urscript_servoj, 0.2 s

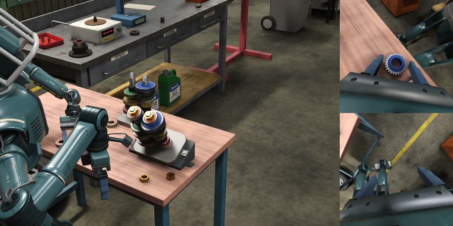R joints 107 89 -80 132 -70 110 -133, 279 -348 224, -1 0 -100, 0 -100 0, 110. L joints 77 87 -108 126 -57 50 -86, 265 218 28, -13 -71 -69, -99 17 1, 70. Torso joints 339. Base. Camera 150 -1395 985, 27 84 -46, 95 -32 -2
servoj([1.8667, 1.5492, -1.3929, 2.3033, -1.2304, 1.9178, -2.3273]) # right
rq_move(0) # right
servoj([1.3360, 1.5234, -1.8769, 2.1976, -1.0022, 0.8755, -1.5044]) # left
rq_move(93) # left
set_torso([0.339])
set_base([0.000, 0.000, 0.0000])

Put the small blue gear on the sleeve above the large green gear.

servoj([1.3183, 1.5111, -1.8856, 2.1851, -1.0062, 0.8545, -1.5203]) # left
set_base([0.000, 0.000, -0.0002])
